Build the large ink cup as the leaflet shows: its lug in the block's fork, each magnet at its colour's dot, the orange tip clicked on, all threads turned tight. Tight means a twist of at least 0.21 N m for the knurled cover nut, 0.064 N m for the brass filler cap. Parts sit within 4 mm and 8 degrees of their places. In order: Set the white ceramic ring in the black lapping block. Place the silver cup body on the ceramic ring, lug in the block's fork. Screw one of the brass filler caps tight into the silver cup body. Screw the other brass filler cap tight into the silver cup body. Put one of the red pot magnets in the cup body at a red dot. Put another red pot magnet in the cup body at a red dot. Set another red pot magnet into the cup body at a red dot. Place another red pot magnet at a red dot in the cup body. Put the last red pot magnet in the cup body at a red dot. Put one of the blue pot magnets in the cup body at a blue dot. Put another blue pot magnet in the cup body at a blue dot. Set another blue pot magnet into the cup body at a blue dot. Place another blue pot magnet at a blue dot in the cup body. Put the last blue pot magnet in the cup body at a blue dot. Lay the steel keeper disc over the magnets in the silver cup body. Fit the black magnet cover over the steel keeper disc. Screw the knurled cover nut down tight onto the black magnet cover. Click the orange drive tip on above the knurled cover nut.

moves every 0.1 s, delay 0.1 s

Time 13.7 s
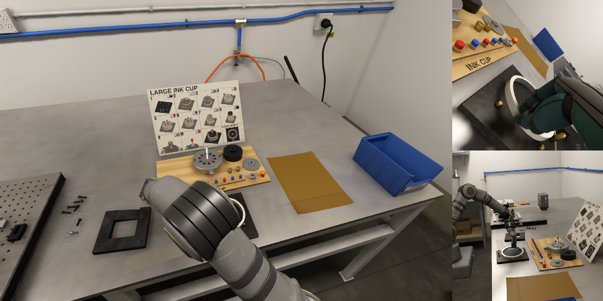C541 R485653356520598503594480528000t515533604i518547606m502544605e491567295

R498507500502500493500
R498505499502500495500
R497504499501500496500
Rt500529485
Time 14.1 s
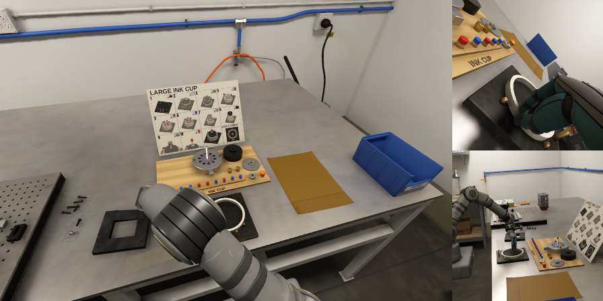C541 R484656355530595506591470527000t515533604i518547606m502544605e486571295

hold
Rt499527486m502489494
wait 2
Rt499514494i499487495m503494497
Rt501500500i500499500m500499500
R500500500t500499500i500501500m500501500
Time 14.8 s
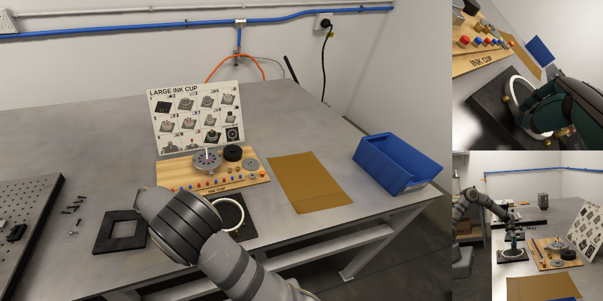C541 R483656355532595506591468527000t514534604i517549606m502545606e485572296

R501499500t500498500i500501499m499501499
Rt500497500i500501499m499502499
R501498500t500497500i500502499m499502499
R501494500t499491500i500506499m499509499
R501489501500499500500t499491500m501507500
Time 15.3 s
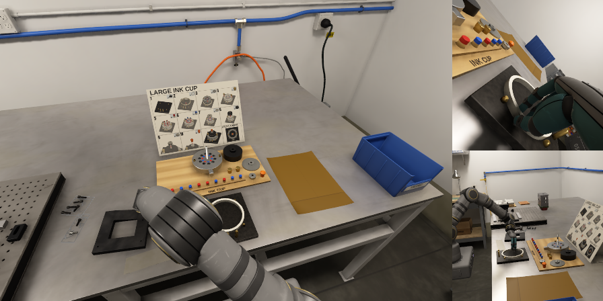C541 R483656355532595506591468527005t514532604i518551606m500548605e485572295

R500480503500495502500t499495500i500502500m503505500
R500474505500488505500i500499500m502501500
R500473509500478510500m502500500
R500476513499469514500
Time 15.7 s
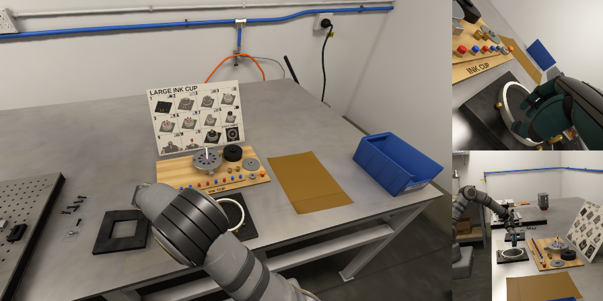C541 R483650356529595508590470532018t513524604i518555605m502555605e489568293

R500480515497464517500
R499483516495463517500
R499485515494466515500
R499487514495470512500
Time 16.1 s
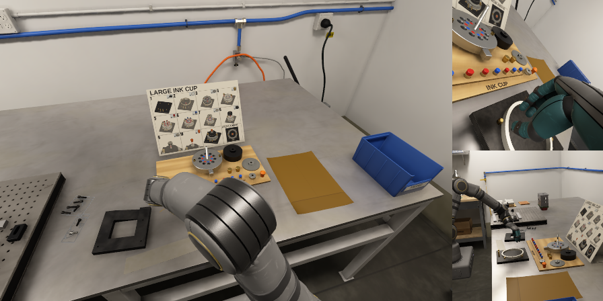C541 R482643361507599512574487566018t513524604i518555605m503555605e503556287

R500490511496478508500
R500494507497486506500
R500497504498493503500
hold
